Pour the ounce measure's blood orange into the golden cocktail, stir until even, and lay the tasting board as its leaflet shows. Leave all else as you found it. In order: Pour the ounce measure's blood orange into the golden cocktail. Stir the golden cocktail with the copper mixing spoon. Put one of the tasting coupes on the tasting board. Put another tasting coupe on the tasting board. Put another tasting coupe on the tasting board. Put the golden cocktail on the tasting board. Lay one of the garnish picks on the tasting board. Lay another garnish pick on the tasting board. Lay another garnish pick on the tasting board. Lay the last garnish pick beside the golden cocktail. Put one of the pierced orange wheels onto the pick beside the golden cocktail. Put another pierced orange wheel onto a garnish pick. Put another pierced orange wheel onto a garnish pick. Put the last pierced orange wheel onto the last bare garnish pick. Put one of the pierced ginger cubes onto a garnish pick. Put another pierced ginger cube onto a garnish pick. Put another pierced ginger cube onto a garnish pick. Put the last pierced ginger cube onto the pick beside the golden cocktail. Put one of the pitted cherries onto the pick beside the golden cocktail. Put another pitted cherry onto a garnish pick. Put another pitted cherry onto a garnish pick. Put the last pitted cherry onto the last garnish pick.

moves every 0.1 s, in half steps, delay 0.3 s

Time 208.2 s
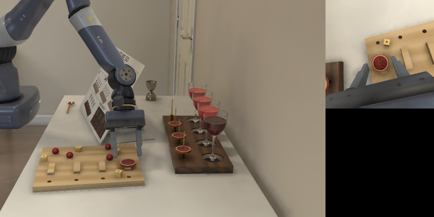C518 R478622508512587452403499476058e430499550

R498508501
hold
hold
hold
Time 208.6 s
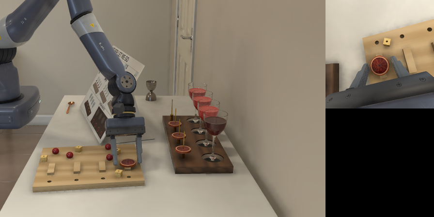C518 R478626507512587452403500476058e432502548

R498500501499500498480
hold
hold
R500498500
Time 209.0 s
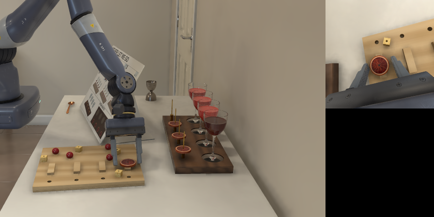C518 R478626507512587451403500476055e432502548

hold
R500496500
R498484501
R498464501
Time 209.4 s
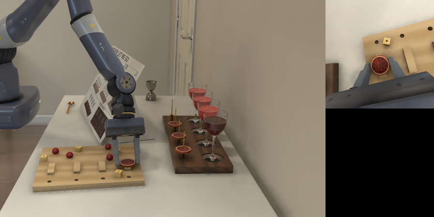C518 R478626507512587451403500476047e432502548

R500434504
R501408513501498502500
R506392526
R508386538500498500500
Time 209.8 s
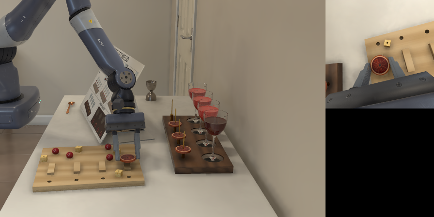C518 R478619507512586451403500476047e428497550

R514386551500496500500
R515392561500494500500
R519400570500494500500
R520408578500496500500
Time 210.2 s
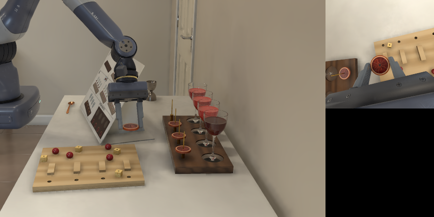C518 R480595515513587452404500473047e416484558

R523414585500496500500
R523422592500494500500
R524430598500494500500
R526438604503494501500
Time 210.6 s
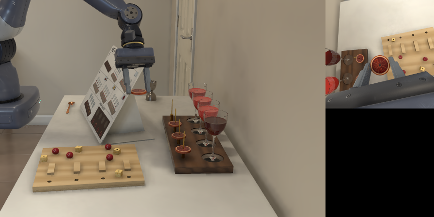C518 R485574532515586452405500470047e407477567

R529450607503494501500
R529460611500494500500
R531472617
R529486617500494500500
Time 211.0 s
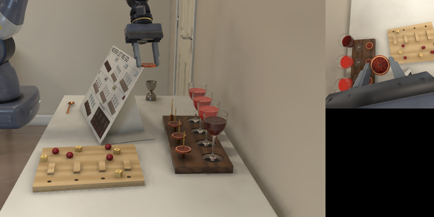C518 R491561554517587453406500465047e405476575

R531504617502494499500
R530522613502494499500
R528544607500494500500
R525564600500494500500
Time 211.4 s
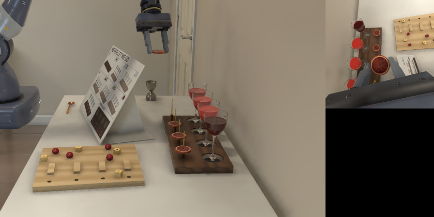C518 R499557580519587454408500462047e410480585

R522584582502494499500
R517598564502494499500
R512610547502494499500
R508610531
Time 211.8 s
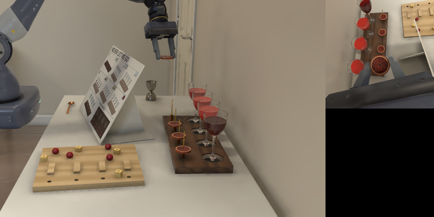C518 R505571601521586454409499458047e420490597

R502596516502496499500
R501580508
R499556503
R497536499
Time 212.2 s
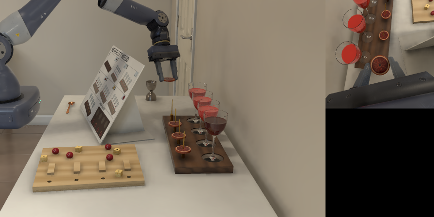C518 R507594609522587455411499455047e428501604

R497516497
hold
hold
R499496498
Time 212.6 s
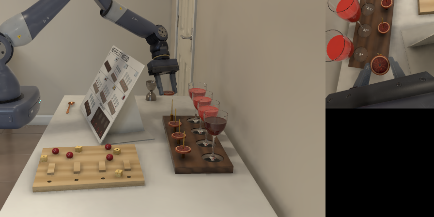C518 R507603610522587456411500454047e431506605

hold
R502498493
R506500483
R511500474
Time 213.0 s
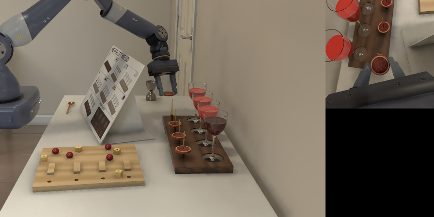C518 R507603610522587456411500454047e431506605

R513502469
R513502473
R509500479499500498500
R504500490
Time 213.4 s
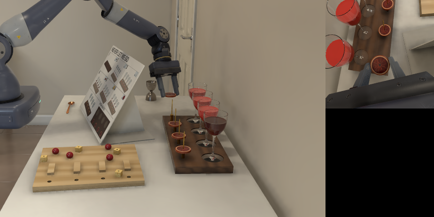C518 R510603605522587456411500454047e432506603

R500504496
R499510498
R497514497
R497510497
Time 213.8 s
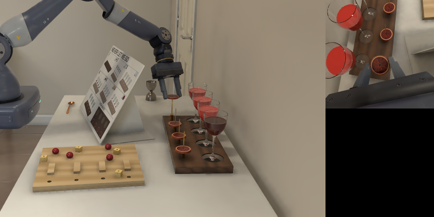C518 R511604603523587455411500454047e433507602

R497504499
hold
hold
hold
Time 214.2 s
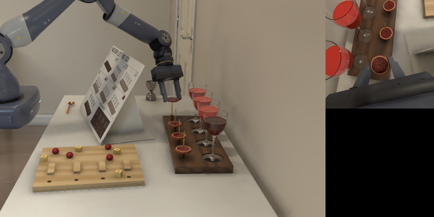C518 R511607603523587455411500455047e434508602

hold
hold
R499498498
hold
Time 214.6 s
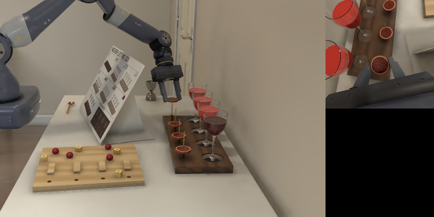C518 R511607603523587455411500454047e434508602

R499496496
hold
hold
R499510498
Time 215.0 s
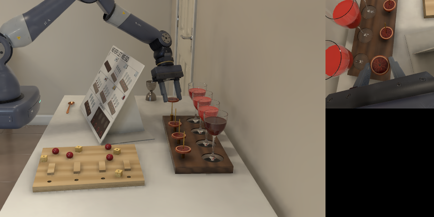C518 R511607603523587455411500454047e434508602

R497522499
R497534499
R497540499
R499542498
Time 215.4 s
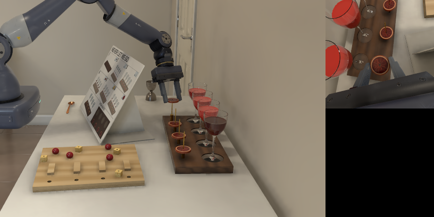C518 R511609603523587455411500455047e434509602

R499540498
R497532499
R497520497
R497510499
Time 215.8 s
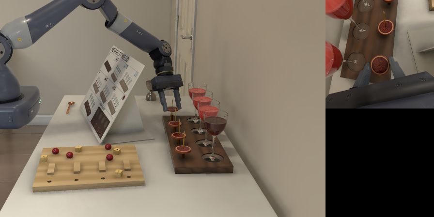C518 R512618603523587455411500455047e437515603

hold
hold
R499498498
hold
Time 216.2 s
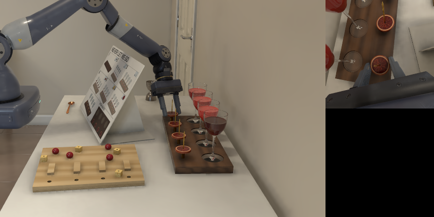C518 R511621603523586455411500454047e438516604

hold
hold
R497500499500500500510
R497500497500500500508
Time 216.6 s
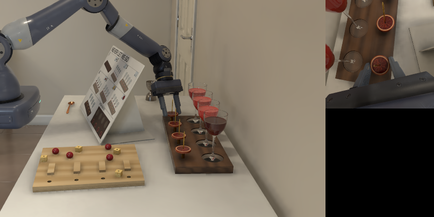C518 R511621603523587455411500454047e438516604

R498488494
R498468490
R496442478500502500500
R496422463500504500500
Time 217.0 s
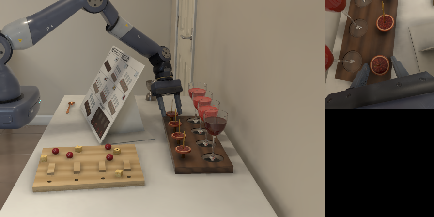C518 R511620602523586455411500454055e438516603

R502406445500506500500
R506406433500510500500
R508408422500514500500
R511416414500516500500
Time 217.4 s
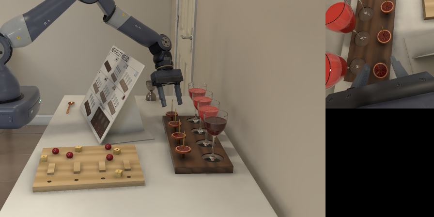C518 R511605595522586455410500457055e433505598

R512424405500516500500
R510432401498516501500
R507440394497518499500
R506450390499518498500
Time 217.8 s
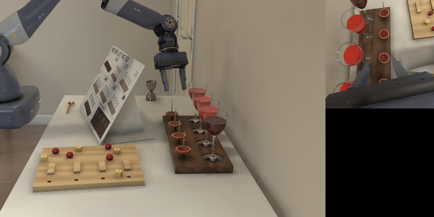C518 R513587577517587453406500467055e430498588

R502462385500518500500
R497472383498516501500
R490486381498516501500
R481498383500518500500
